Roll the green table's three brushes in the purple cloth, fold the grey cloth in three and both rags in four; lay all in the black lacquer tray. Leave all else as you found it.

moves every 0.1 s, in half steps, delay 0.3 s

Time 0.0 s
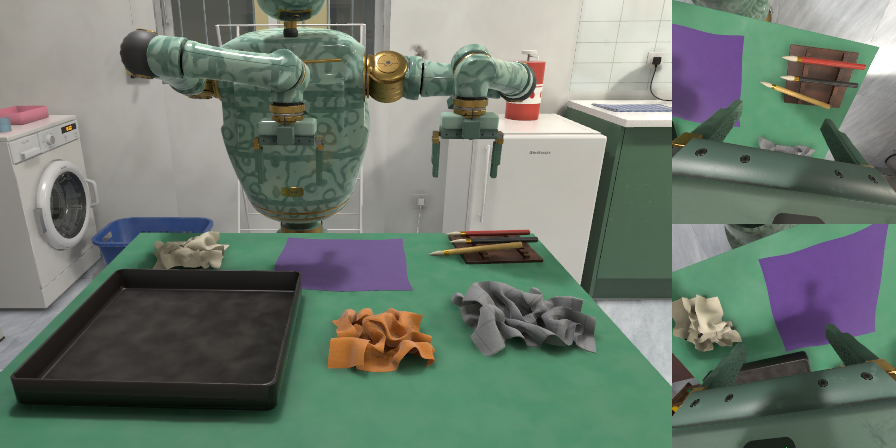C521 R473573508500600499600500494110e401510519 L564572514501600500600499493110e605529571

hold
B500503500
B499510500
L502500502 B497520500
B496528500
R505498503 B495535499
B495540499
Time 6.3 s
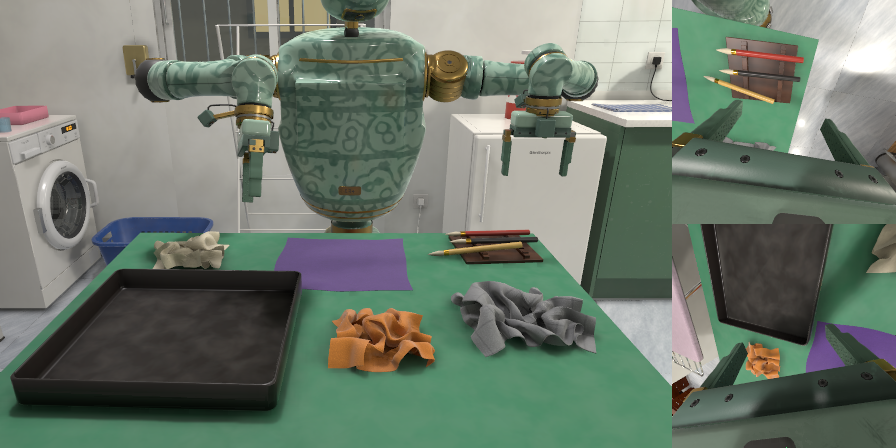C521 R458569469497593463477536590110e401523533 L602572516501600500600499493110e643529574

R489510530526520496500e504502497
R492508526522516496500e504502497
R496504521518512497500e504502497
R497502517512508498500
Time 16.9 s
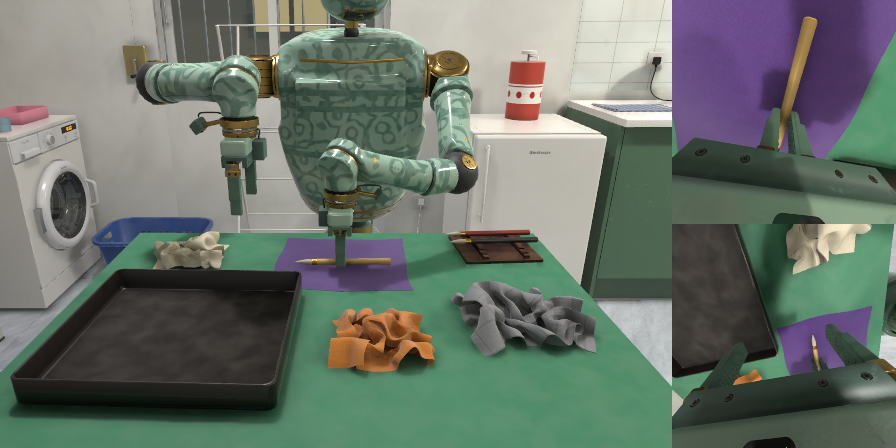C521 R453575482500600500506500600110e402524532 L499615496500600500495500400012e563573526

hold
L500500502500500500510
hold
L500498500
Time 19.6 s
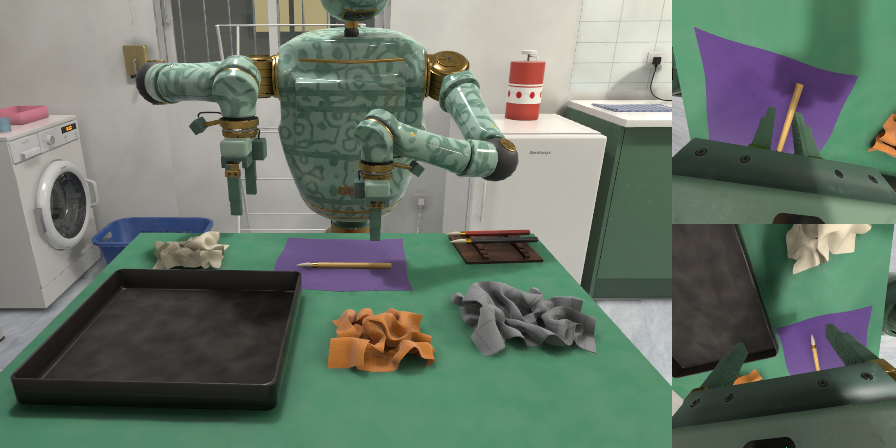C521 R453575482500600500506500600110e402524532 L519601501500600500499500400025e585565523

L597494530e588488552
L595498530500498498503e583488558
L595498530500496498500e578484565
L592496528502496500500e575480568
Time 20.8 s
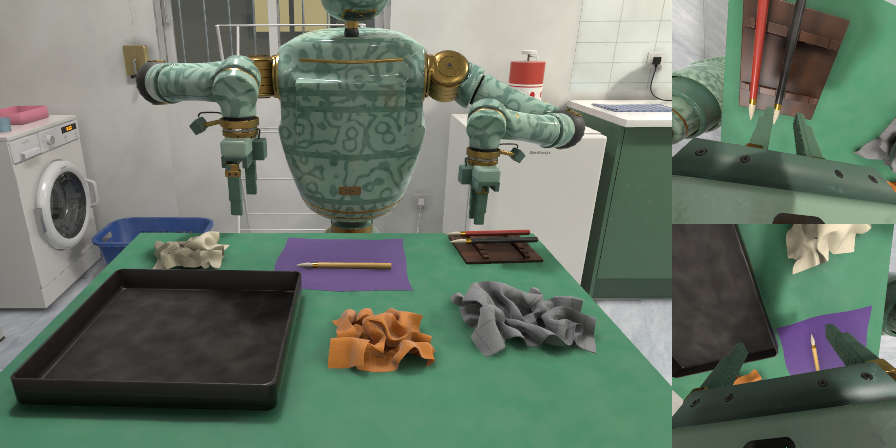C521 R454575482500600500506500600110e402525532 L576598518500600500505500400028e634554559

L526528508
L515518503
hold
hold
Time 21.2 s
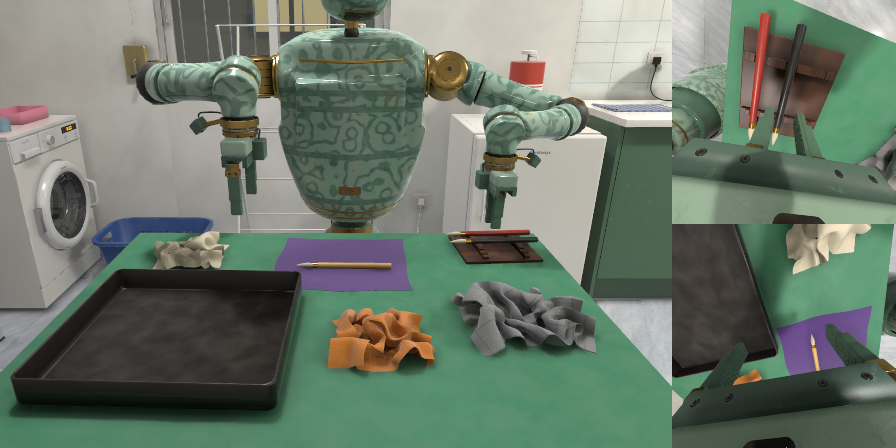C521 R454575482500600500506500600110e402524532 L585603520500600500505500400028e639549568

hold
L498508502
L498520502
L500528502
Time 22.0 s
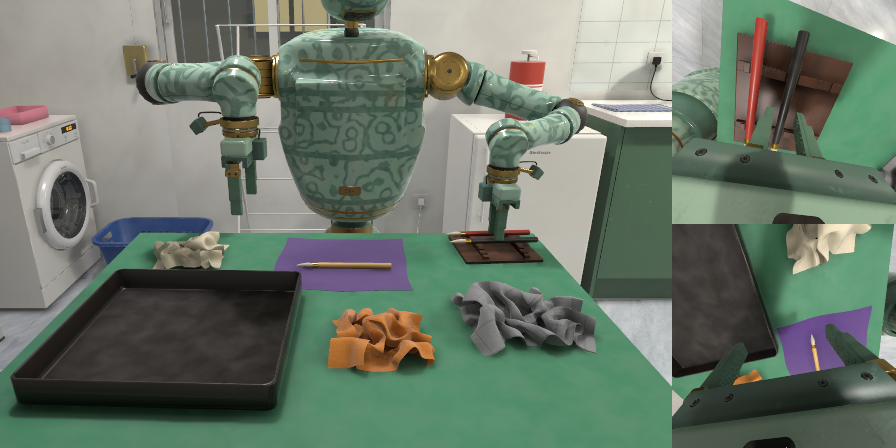C521 R454575482500600500506500600110e402524532 L587610520500600500505500400028e639550570

hold
L498500500
L498500500500498500486
hold
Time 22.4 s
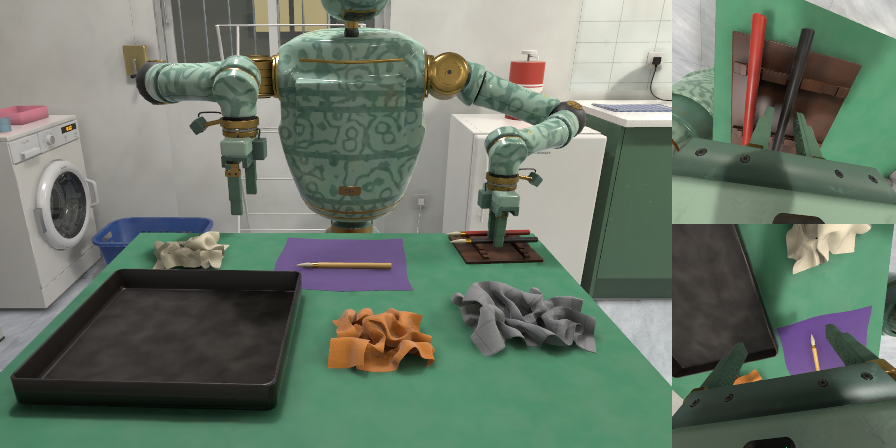C521 R454575482500600500506500600110e402524532 L587613521500600500505500400028e638552571

hold
hold
L500498500500502500486
hold
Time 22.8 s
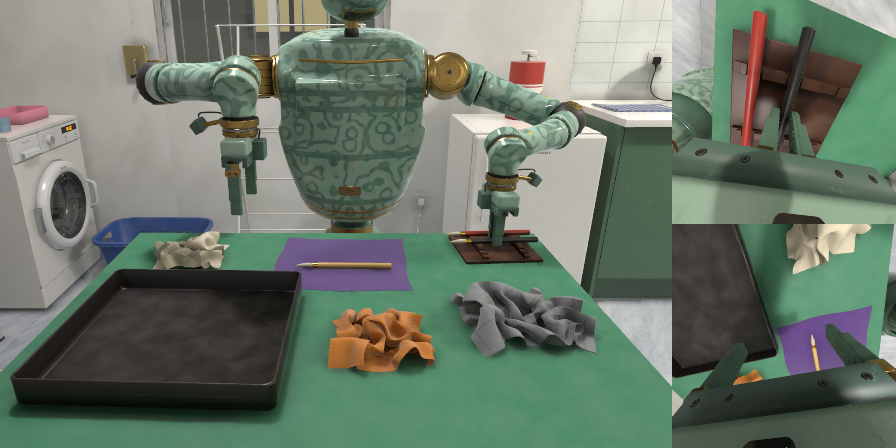C521 R453575482500600500506500600110e402524532 L587613521500600500506500400014e638553571

hold
hold
L500486502
L498472500
L498462500
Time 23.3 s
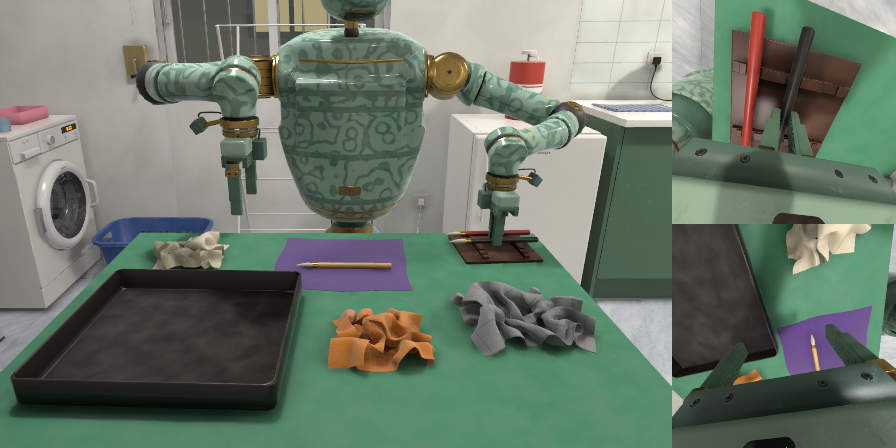C521 R453575482500600500506500600110e402524532 L587613520500600500505500400012e638553570

L498458500
L498464500
L496474499
L489486498
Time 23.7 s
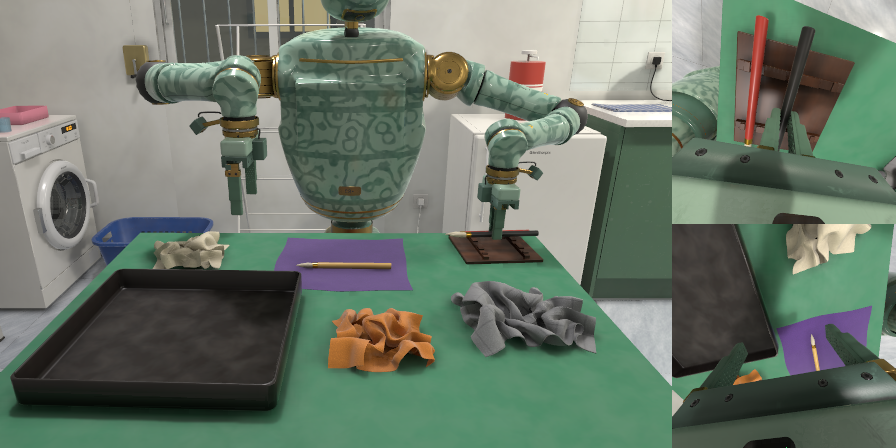C521 R453575482500600500506500600110e402524532 L587608520500600500505500400012e639550570

L479496496
L462498490
L447500487500502500500
L434500483500504500500e456550447
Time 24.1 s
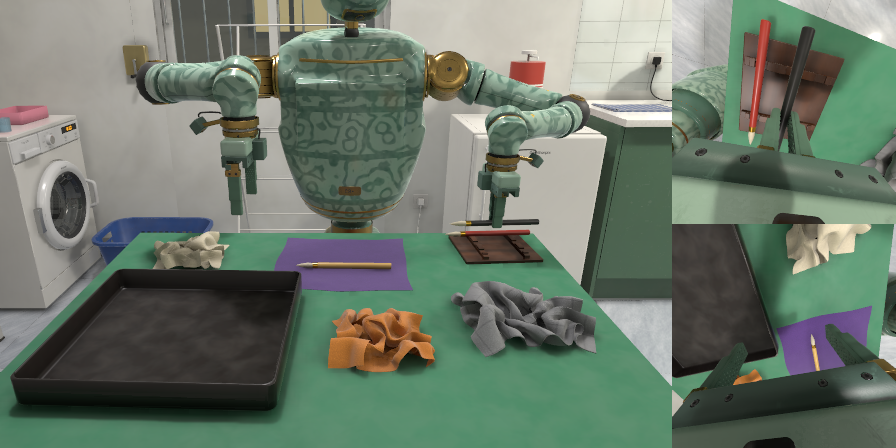C521 R454575482500600500506500600110e402524532 L585602520500600500505500400012e639549568

L421500479e446548436
L411500477498504500500e439540428
L404500476498504500500e432532425
L400498475500504500500e423524422
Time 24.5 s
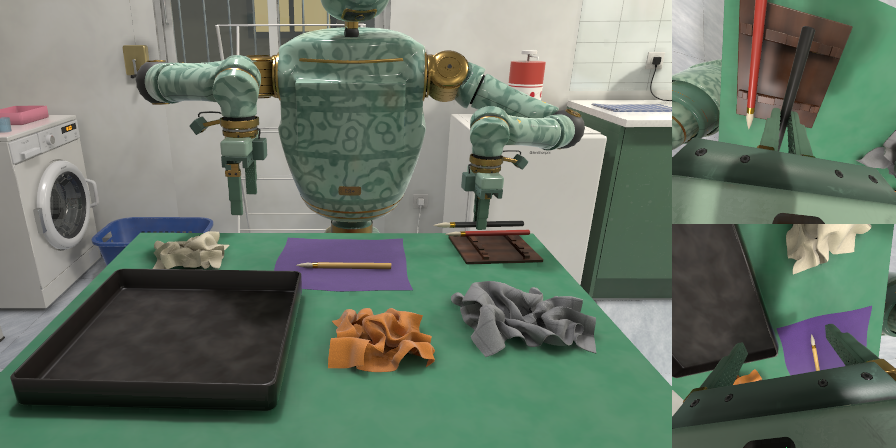C521 R454575482500600500506500600110e402524532 L575602517500600500504500400012e632557559

L396498476500504502500e416518425
L396500476498504502500e413514434
L396500476498504500500e411510443
L399500477498504500500e408508451
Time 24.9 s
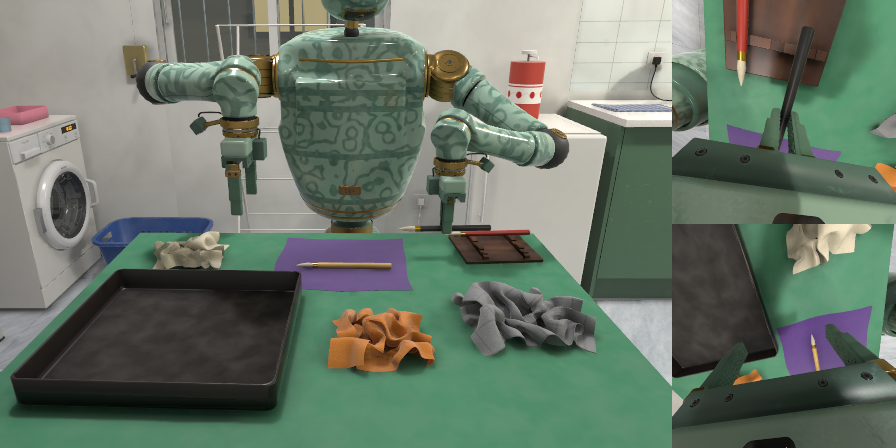C521 R454575482500600500506500600110e402524532 L554602512501600500501500400012e617564542

R498500502 L405500480e412506463
L412500483500502502500e418506470
L420500484500502502500e425506479
L433502487498502502500
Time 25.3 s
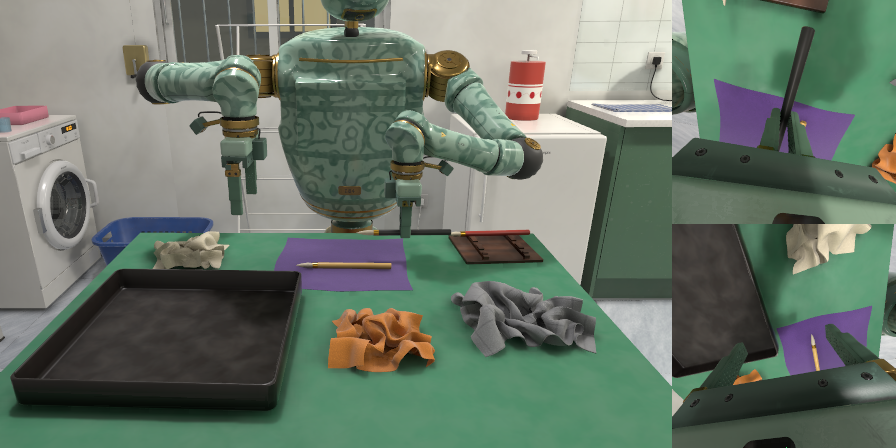C521 R453575482500600500506500600110e402524532 L531603506501600500498500400012e596566529

L444502492
L454506494
L462512494
L467520498
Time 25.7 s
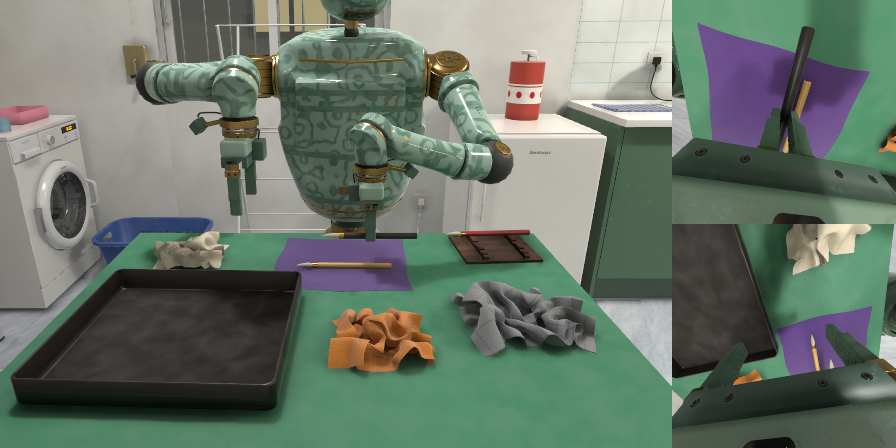C521 R453575482500600500506500600110e402524533 L513603502501600500496500400012e579567523

L469524499
L478524500e472524515
L486524500
L492524501
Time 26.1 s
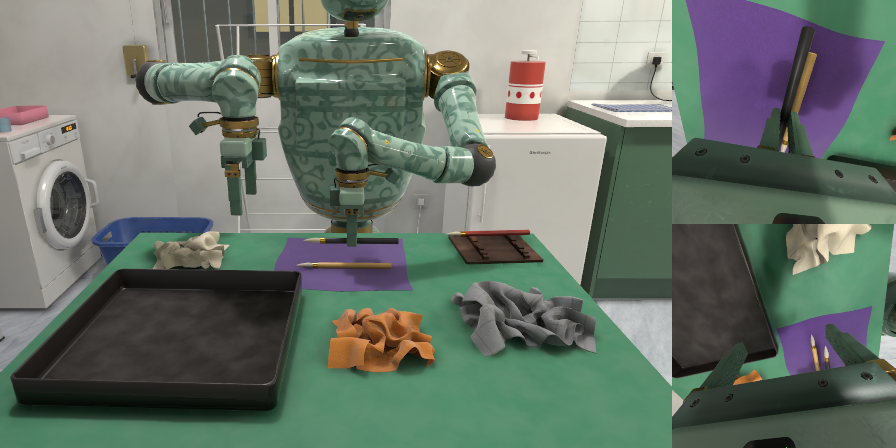C521 R453575482500600500506500600110e402524533 L504606501500600500496500400012e570568523

L498520500
L500516500
L500512500
hold
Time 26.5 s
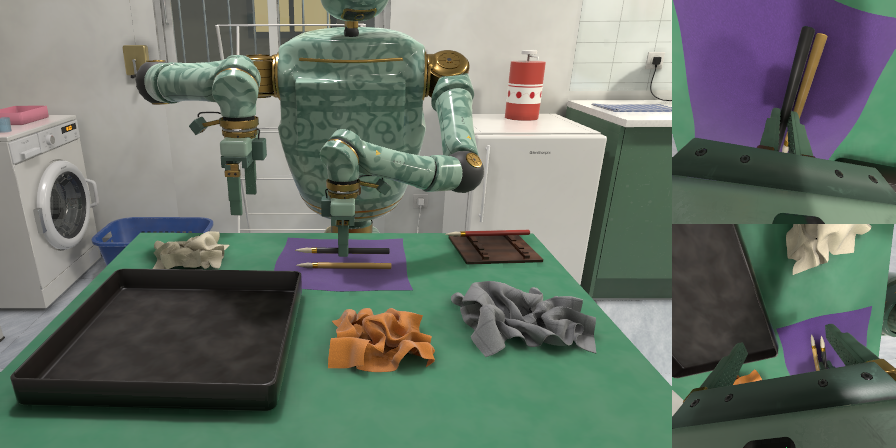C521 R453575482500600500506500600110e402524533 L501612501500600500496500400012e566573526

L500502502500500500510
L500502502502500500505
hold
hold
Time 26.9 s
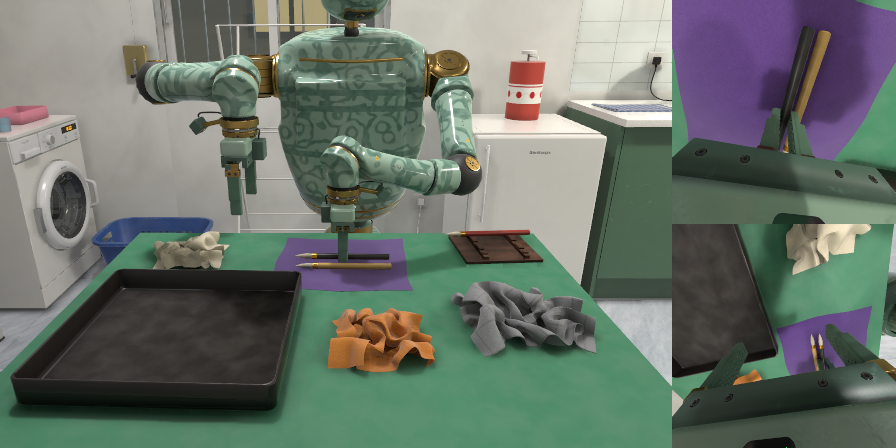C521 R453575482500600500506500600110e402524533 L501614501500600499496499400012e566575527

hold
hold
hold
L502480500
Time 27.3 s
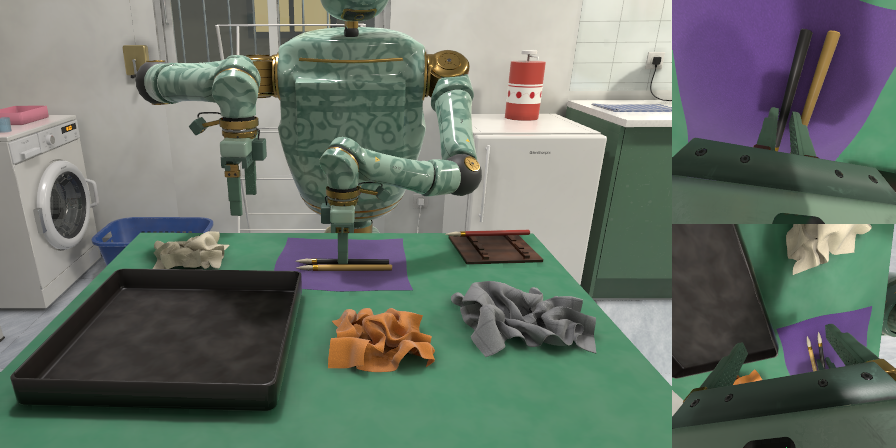C521 R453575482500600500506500600110e402524533 L501615501500600500496500400017e566575527

L504460501
L504452501
L506458501
L513470502500500500500
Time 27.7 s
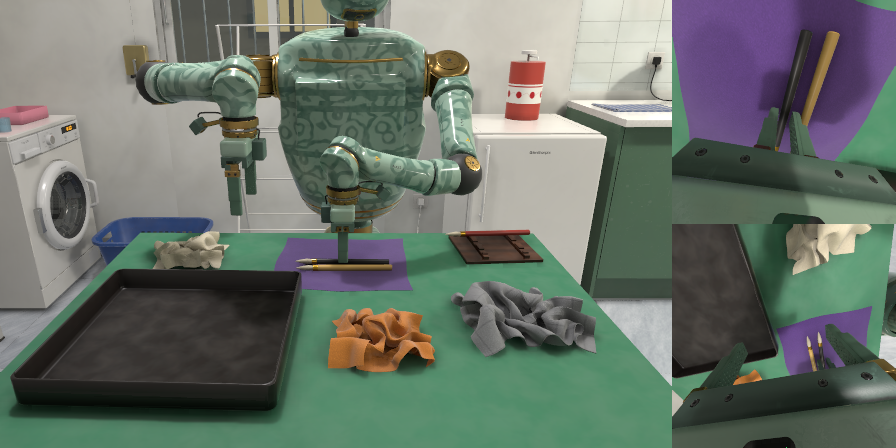C521 R453575482500600500506500600110e402524533 L501613501500600500496500400017e566574526

L521482506500500500503
L535488512e533498500
L544490517500498500500
L554490521
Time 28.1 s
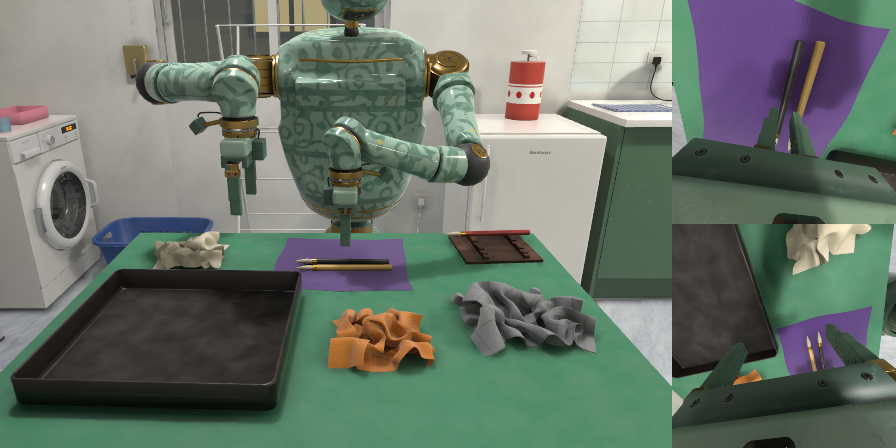C521 R453575482500600500506500600110e402524533 L502604501500600500496500400017e569567522

L565490525502498500500
L574492530502496500500e576494515
L579492533e577496523
L585494534500496500503e584492530
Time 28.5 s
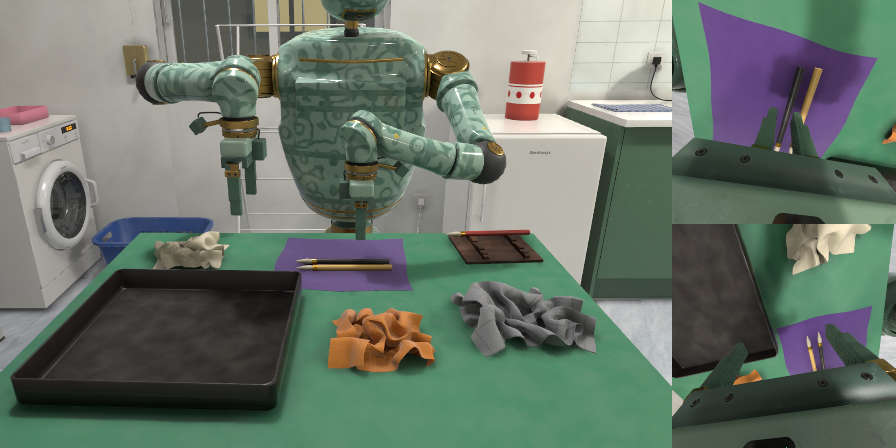C521 R453575482500600500506500600110e402524533 L512602504500600499497499400020e579566523

L590494537502496500500e588488537
L594494538502496498500e590488547
L594494536502496498500e587488556
L594496538502496500500
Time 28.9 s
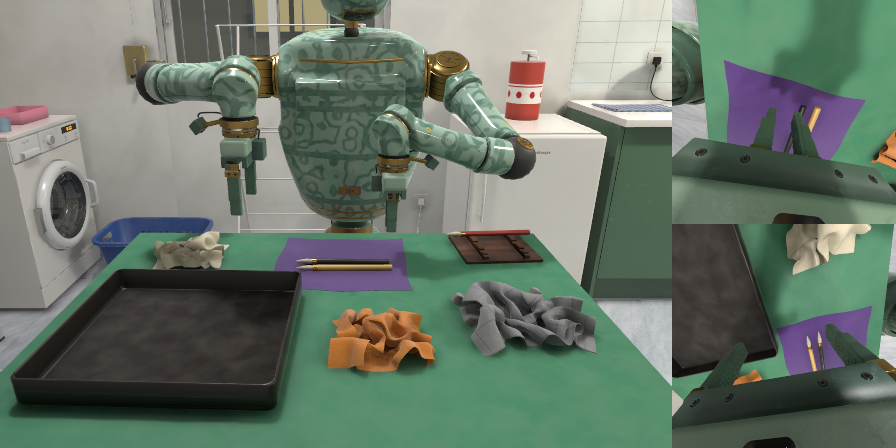C521 R453575482500600500506500600110e402524533 L529600511499600499500499400023e596565528

L592498537502496500500
L591498535500496498503
L585498534
L580498531502498500500
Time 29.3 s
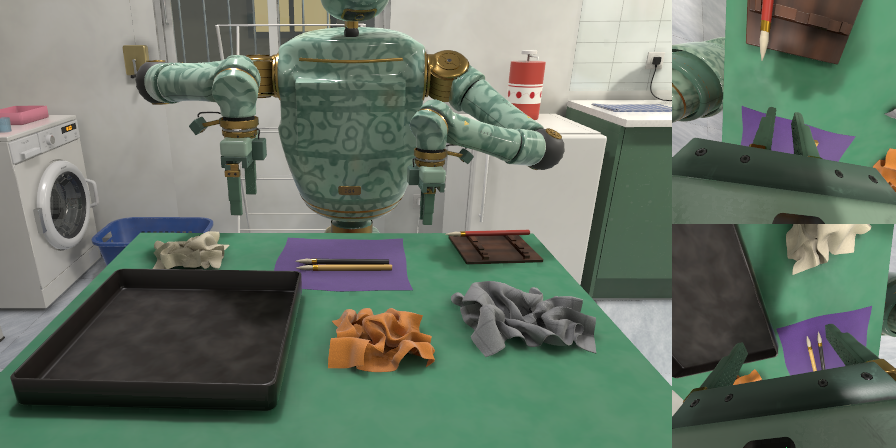C521 R453575482500600500506500600110e402524533 L549599519499600500503500400023e616562540

L574498526502498500500e554460576
L565500523
L556502521500498500500
L549510516
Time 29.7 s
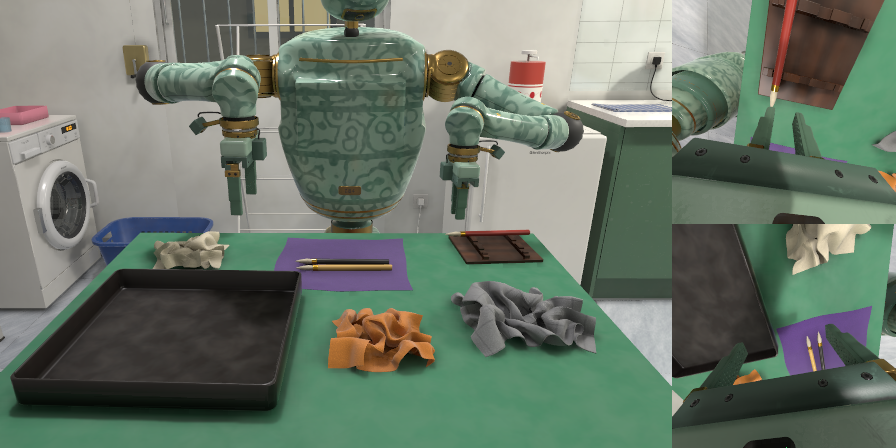C521 R453575482500600500506500600110e402524533 L568598526500600500505500400026e632555557

L543522511
L536528508
L528526507
L515516505
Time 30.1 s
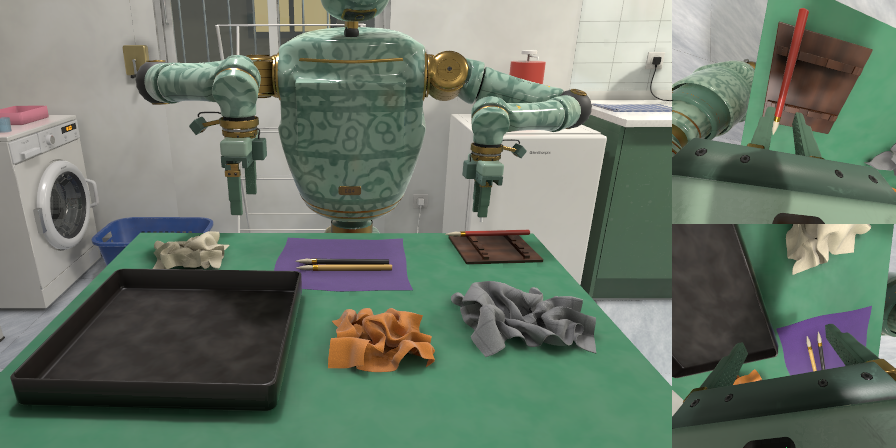C521 R453575482500600500506500600110e402524533 L581599531499600500506500400026e641544571

hold
hold
L500498500
L500500500
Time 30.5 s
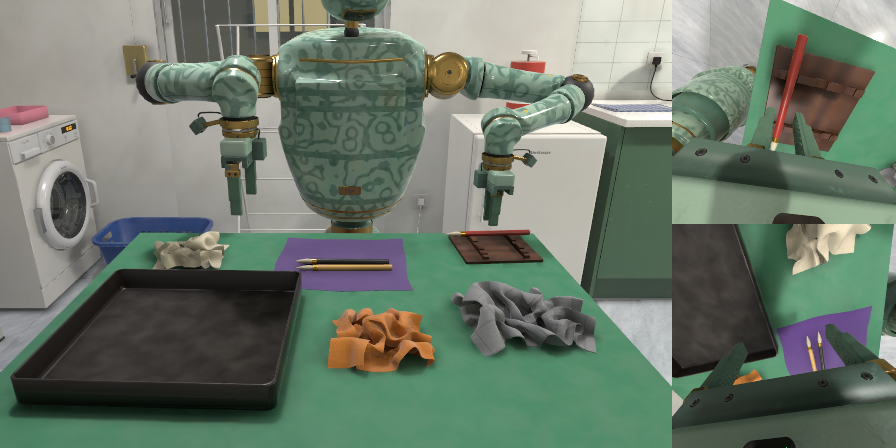C521 R453575482500600500506500600110e402524533 L587605532500600500506500400026e643537575

L500508500
L498518502
L500526502
L500528502
L498524502
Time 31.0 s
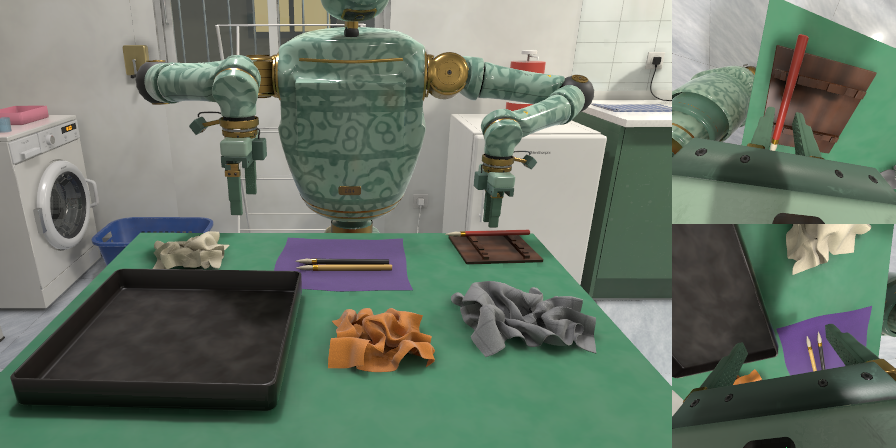C521 R453575482500600500506500600110e402524533 L587606532500600500506500400026e643537575

L500516500
L500508500
hold
hold
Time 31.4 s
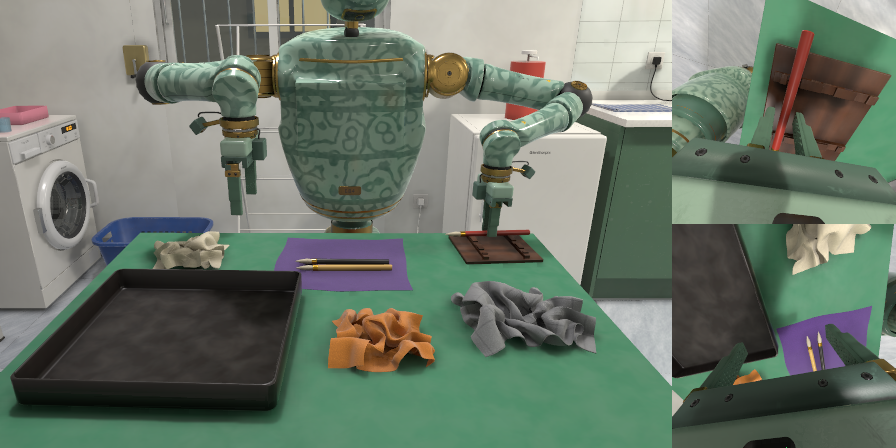C521 R453575482500600500506500600110e402524533 L587612532499600500506500400026e642541575

L500498502500500498487
hold
hold
hold
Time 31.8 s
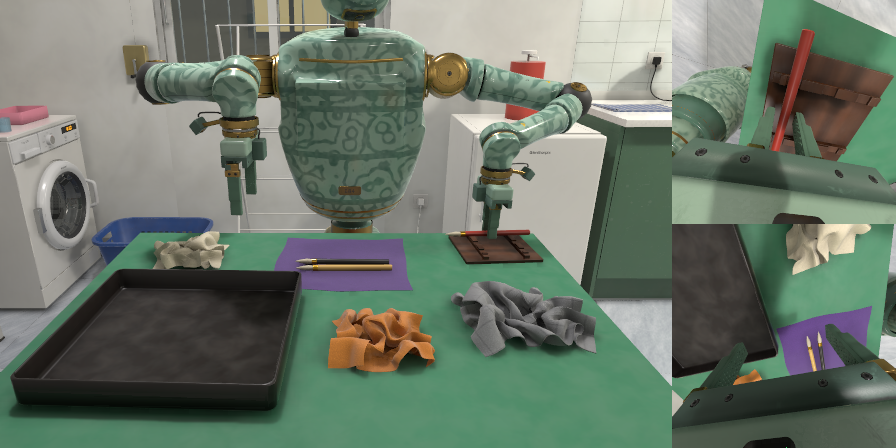C521 R453575482500600500506500600110e402524533 L587613532500600500506500400026e642542575

L500500500500500502487
hold
hold
hold
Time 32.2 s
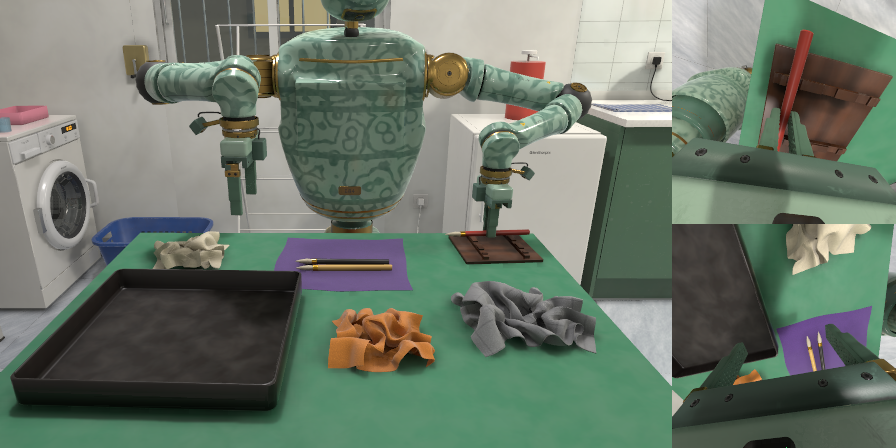C521 R453575482500600500506500600110e402524533 L587613532500600500506500400012e642542575

L498488500
L498474500
L500462500
L498458498
L496466499
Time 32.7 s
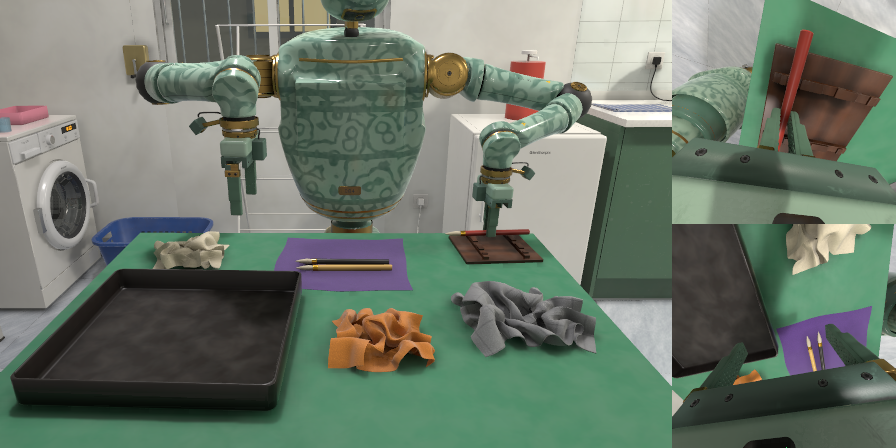C521 R453575482500600500506500600110e402524533 L586612532500600500506500400012e642541575

L495476497
L491486494
L482496491
L469500487500502500500
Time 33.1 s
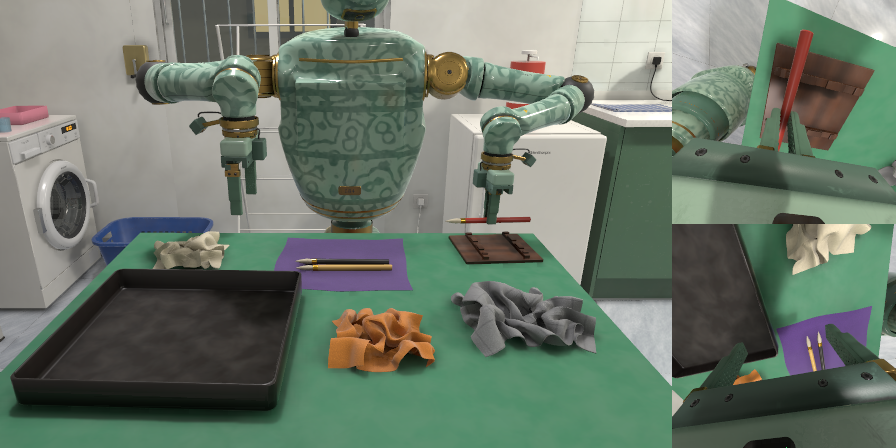C521 R453575482500600500506500600110e402524533 L586604532500600500506500400012e643537575

L458500479
L445500473500502498500
L436500471500504498500
L425498466
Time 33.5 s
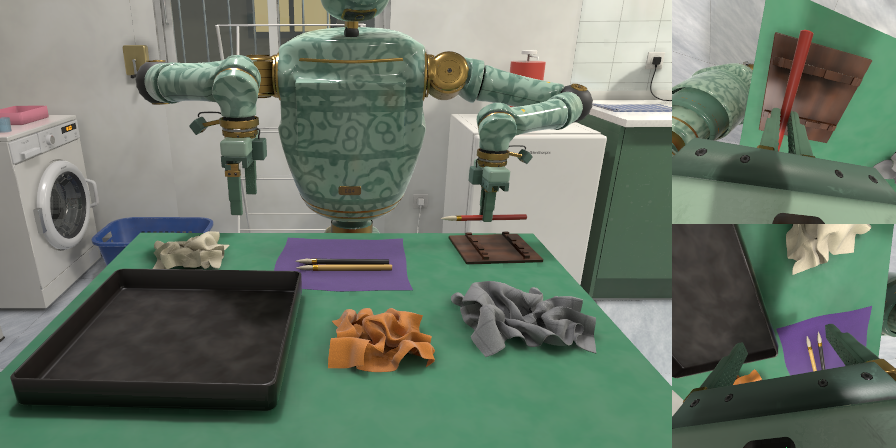C521 R453575482500600500506500600110e402524533 L582602530500600500505500400012e641544571

L418498464500502500500
L414500460498504500500
L410500459498504502500e422532424
L408500459500504502500e419526429
